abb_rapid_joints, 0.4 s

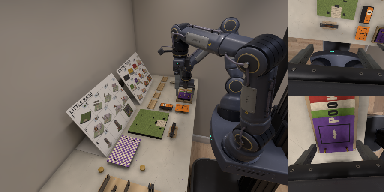R joints 10 14 7 123 -31 46 110, 355 -253 47, 0 0 -100, -100 2 0, 98. L joints -40 18 1 80 -15 95 41, 376 43 310, 0 0 -100, 0 -100 0, 110. Torso joints 454. Camera 311 746 667, 29 -80 -53, -95 -30 -7
T_ROB_R: MoveAbsJ [10.3,14.1,7.4,123.2,-30.8,46.0,110.3], vmax, fine, tool0;
T_ROB_R: g_MoveTo 98.3;
T_ROB_L: MoveAbsJ [-39.7,18.2,1.0,80.5,-15.4,94.6,41.3], vmax, fine, tool0;
T_ROB_L: g_MoveTo 110.0;
Set_torso [453.5];

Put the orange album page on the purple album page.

T_ROB_R: MoveAbsJ [1.4,14.2,11.4,121.9,-29.1,51.4,120.6], vmax, fine, tool0;
